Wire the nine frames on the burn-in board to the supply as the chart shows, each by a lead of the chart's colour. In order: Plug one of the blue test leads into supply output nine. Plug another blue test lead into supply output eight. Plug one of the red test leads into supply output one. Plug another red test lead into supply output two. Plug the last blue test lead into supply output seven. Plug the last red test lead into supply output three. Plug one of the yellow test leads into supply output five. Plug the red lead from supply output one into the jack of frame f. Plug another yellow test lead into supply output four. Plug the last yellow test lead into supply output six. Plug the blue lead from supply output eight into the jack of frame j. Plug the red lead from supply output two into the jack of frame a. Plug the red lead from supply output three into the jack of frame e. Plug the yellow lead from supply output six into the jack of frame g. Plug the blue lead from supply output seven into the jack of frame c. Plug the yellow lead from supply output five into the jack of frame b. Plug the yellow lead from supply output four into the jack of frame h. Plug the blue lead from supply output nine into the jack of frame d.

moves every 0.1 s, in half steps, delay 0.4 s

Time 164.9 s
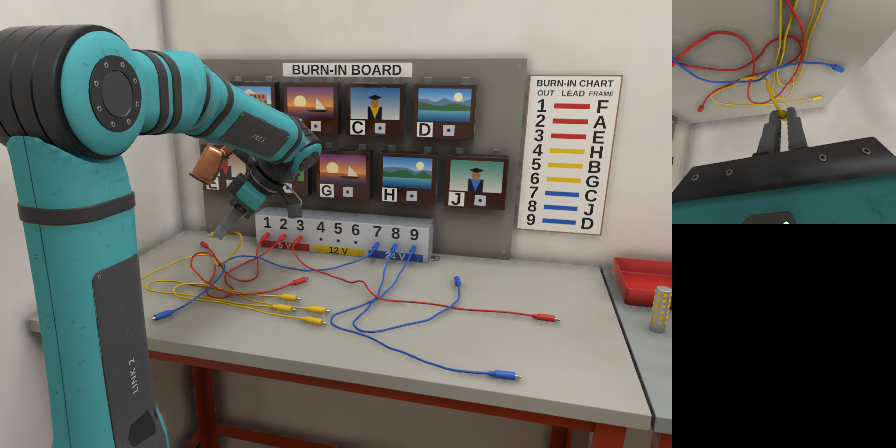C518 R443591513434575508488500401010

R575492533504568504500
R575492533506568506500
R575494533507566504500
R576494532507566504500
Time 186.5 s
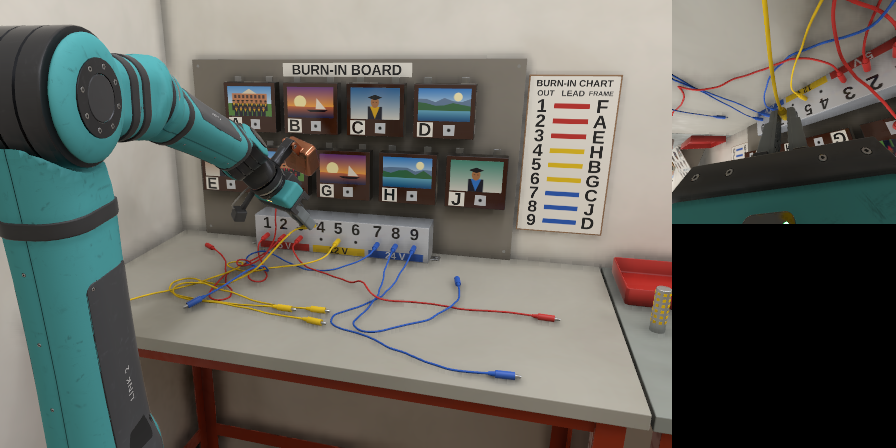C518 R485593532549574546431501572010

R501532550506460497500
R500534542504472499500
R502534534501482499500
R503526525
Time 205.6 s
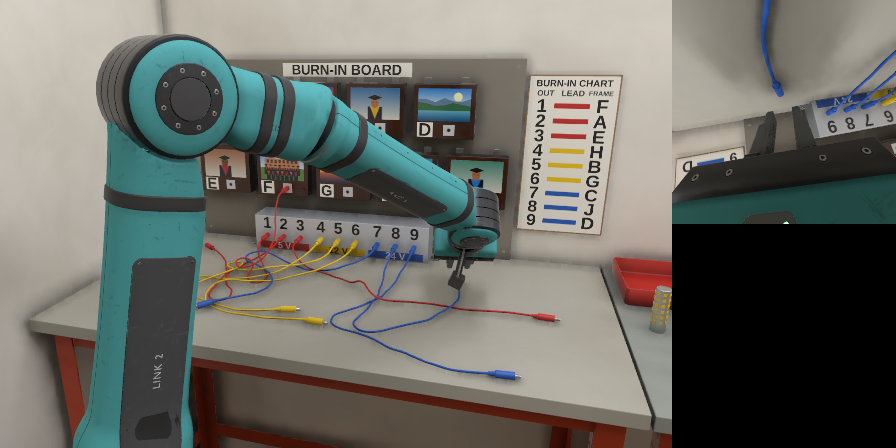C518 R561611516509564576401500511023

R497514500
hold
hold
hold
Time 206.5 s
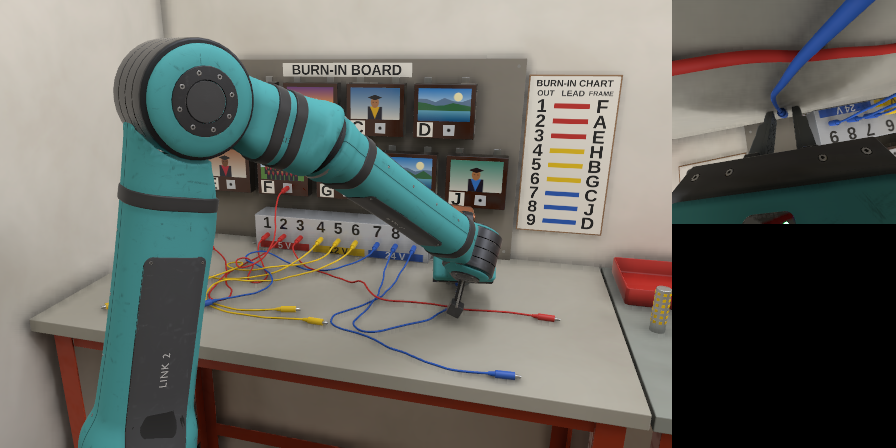C518 R561619516509557582401500511023

hold
R497486500
R499466501
R503432503
R507400507
R513376513
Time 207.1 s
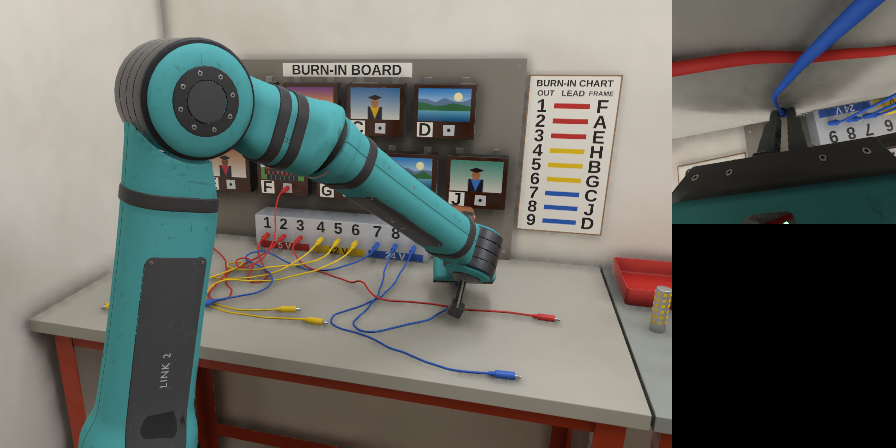C518 R561619516509556582401500511010

R518366519499502499500
R525364526494508500500
R532366533493516501500
R539378548497524500500
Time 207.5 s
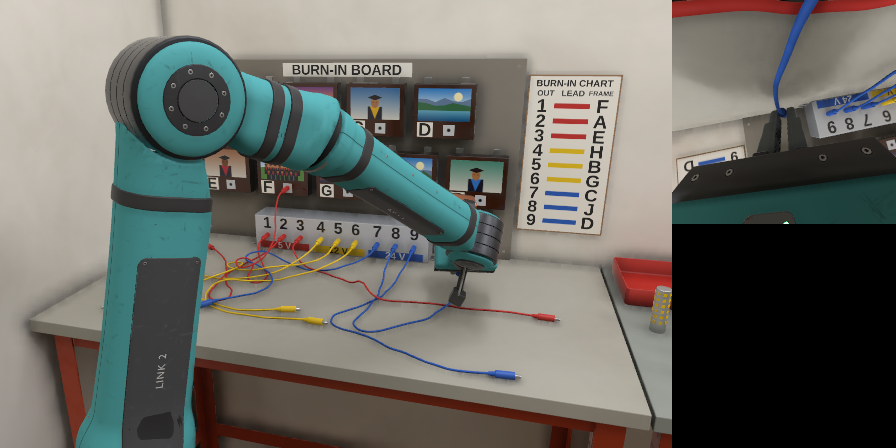C518 R561611517509557582401500510010

R545394563504528499500
R543428570509524497500
R536462568510520496500
R525490554509512497500
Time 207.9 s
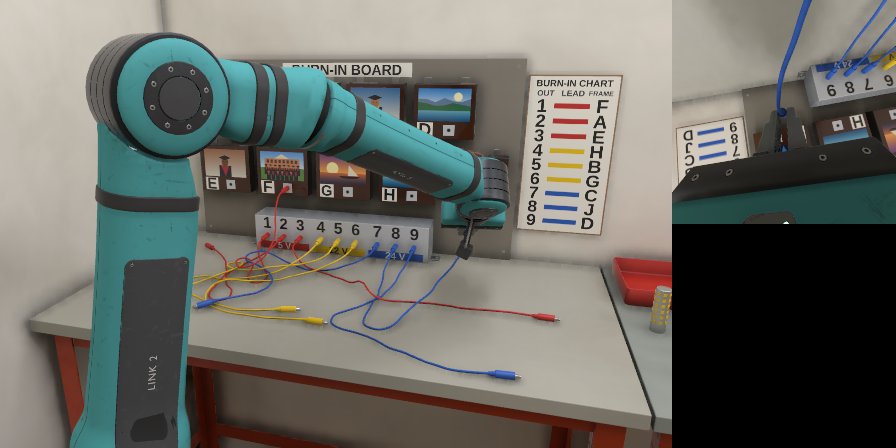C518 R565591520511559580401500513010

R514504537
R505506520
hold
R499502504
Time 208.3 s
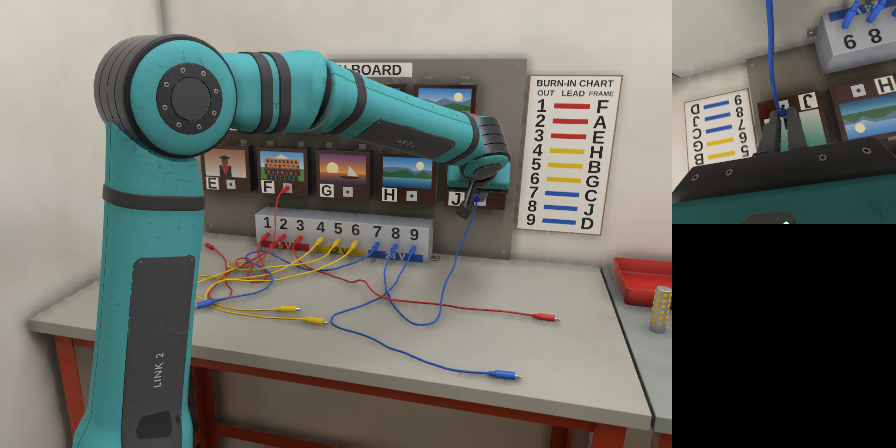C518 R572578530522557579404500526010

hold
R497498500
hold
hold
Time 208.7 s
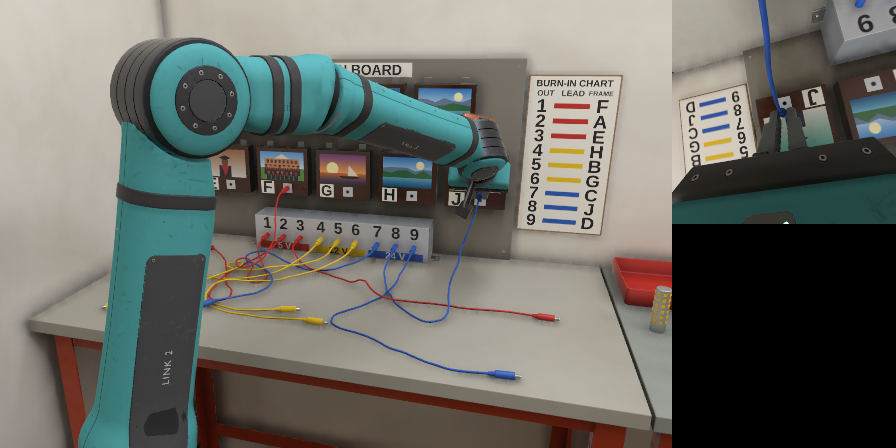C518 R574579535524555580404500529010

R497502500
R499508501
R500516506499502499500
R500520508
R501520513497502500500
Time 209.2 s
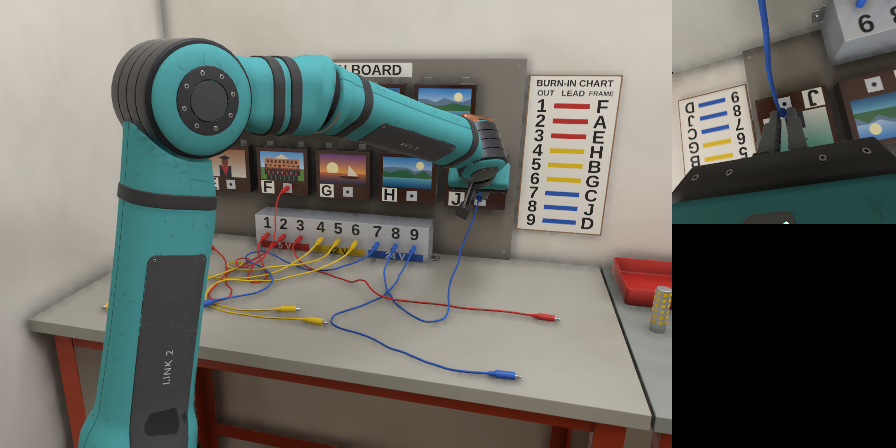C518 R574579536524555580404500529010

R500518514
R501512516
R501506516
R503500514
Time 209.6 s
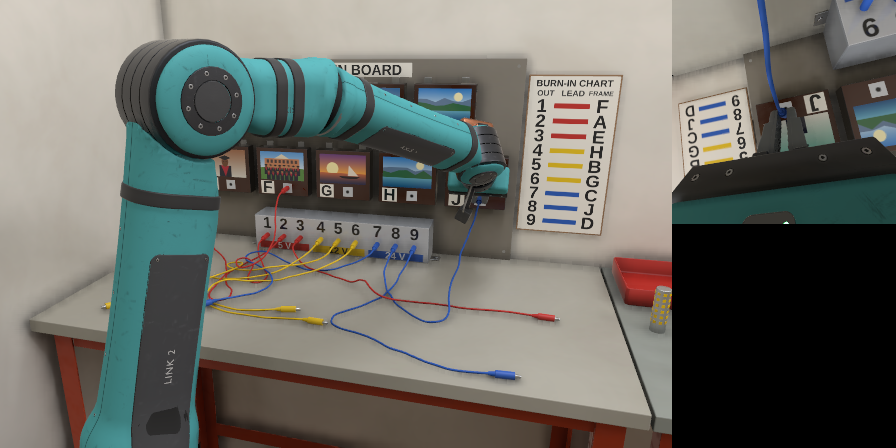C518 R575582537525555579405500530010

R503498514
R504496516
R503496517
R504496518
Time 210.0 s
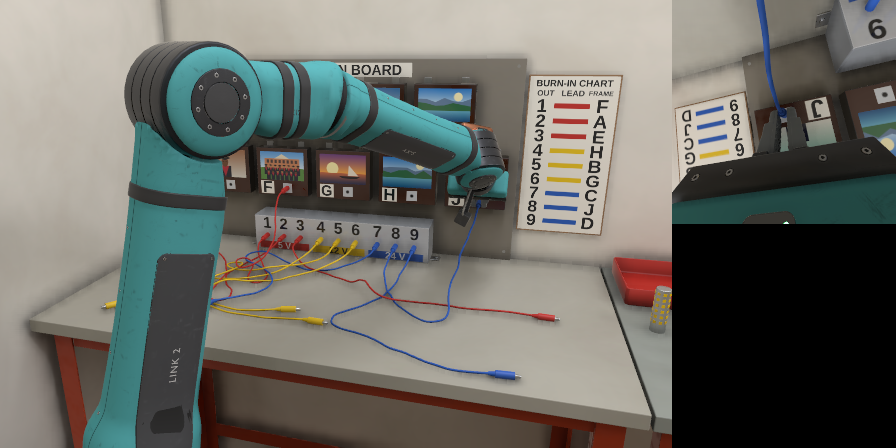C518 R575584539525556579405500530010

R504496521
R504496521
R504496518
hold
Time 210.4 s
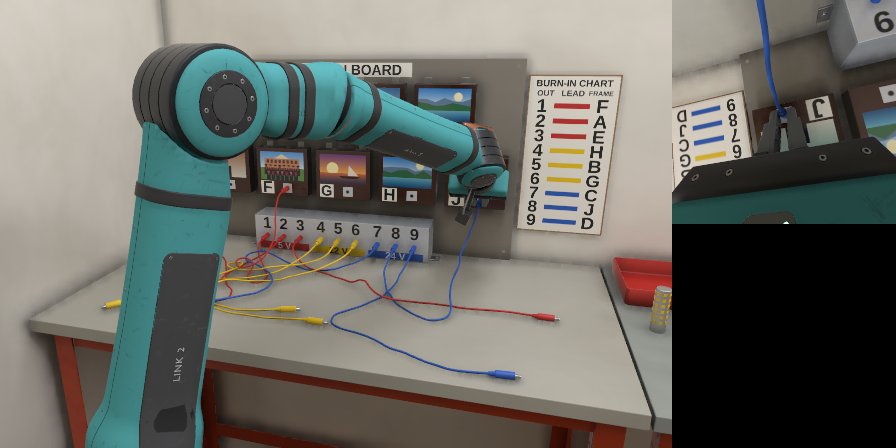C518 R576584541525556579405500530010

hold
R501496510
hold
hold
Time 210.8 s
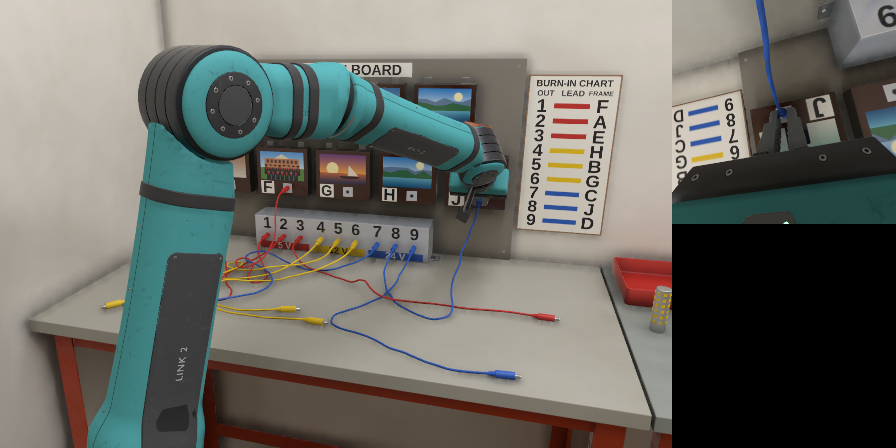C518 R577584543525557578405500530010

R500496503
R497496497
R496496496
R496496496
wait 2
R496496496500500500513
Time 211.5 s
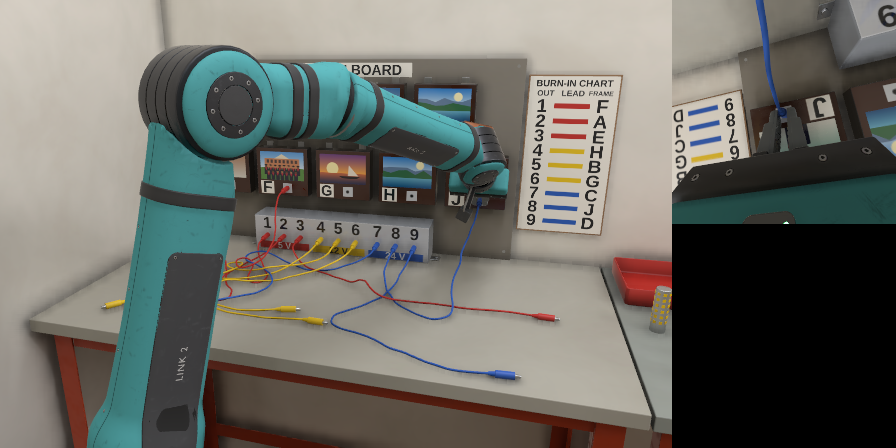C518 R577584543525557578405500530010

hold
hold
hold
R493492496
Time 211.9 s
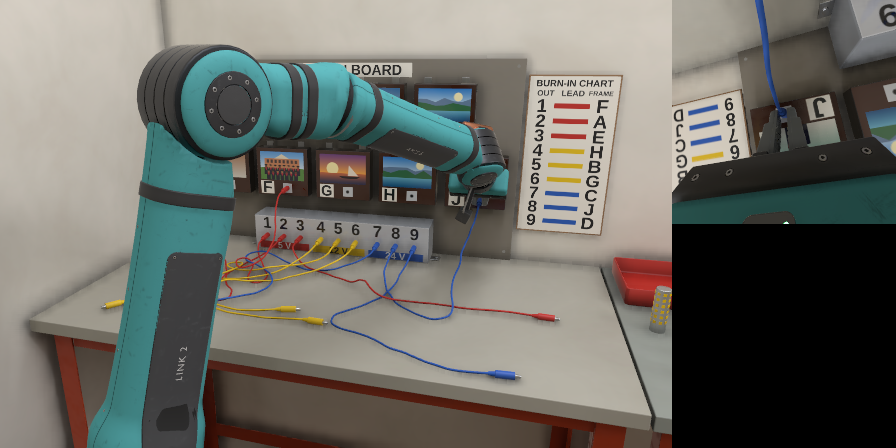C518 R577584543525556579405500530010

R486482489
R461468480500492500500
R424458477497482500500
R386456478494466500500
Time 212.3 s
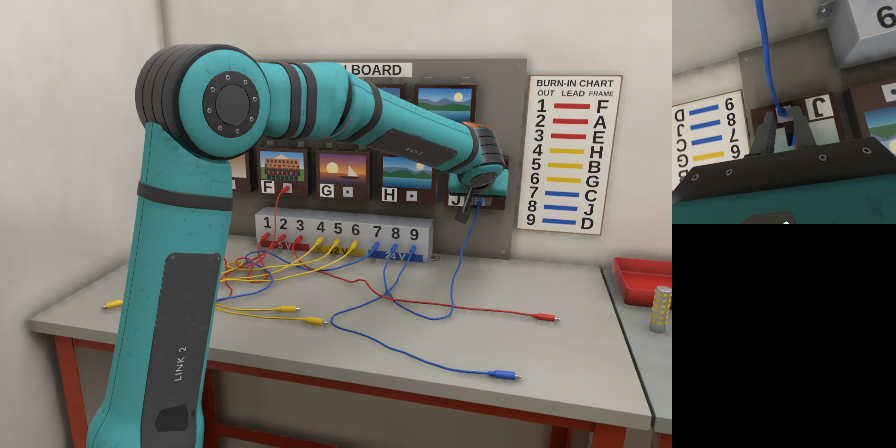C518 R576584542525556579405500530023

R357462486490452501500
R342472493487440501500
R335482500484434501500
R332488505486432500500
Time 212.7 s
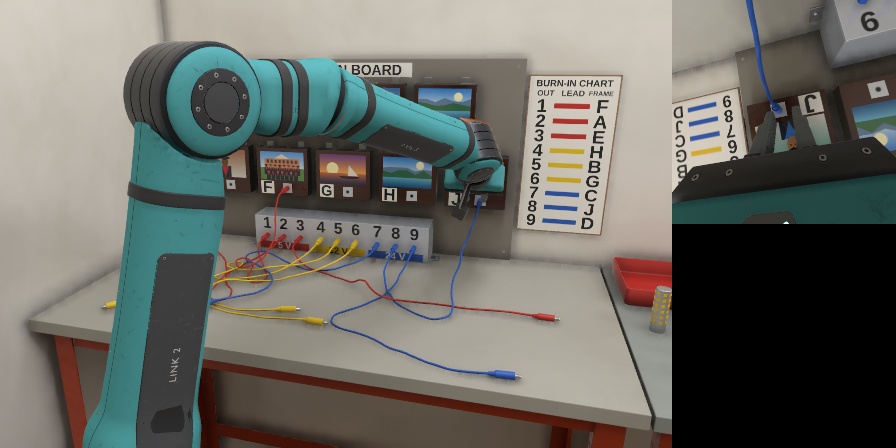C518 R572581540523557579404500527023

R332494508489432500500
R330498512489432500500
R333500515490434498500
R334502519490434498500
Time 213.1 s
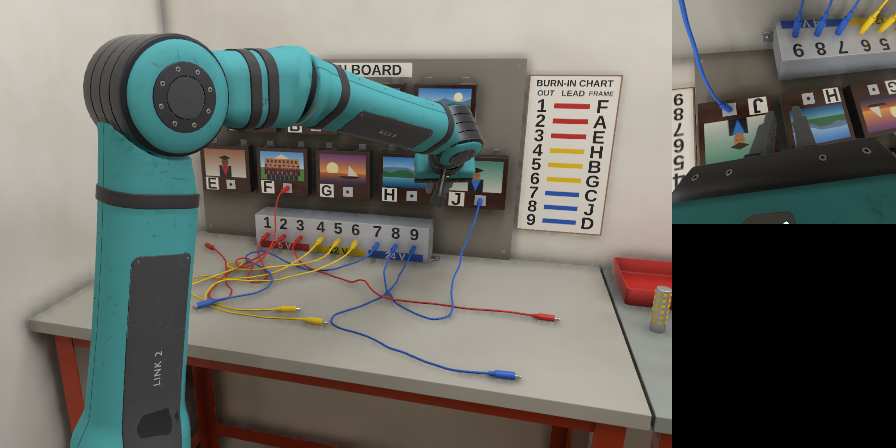C518 R549576539501561579400501500023

R334506522492436497500
R338510527493448499500
R341512529496464499500
R344514532
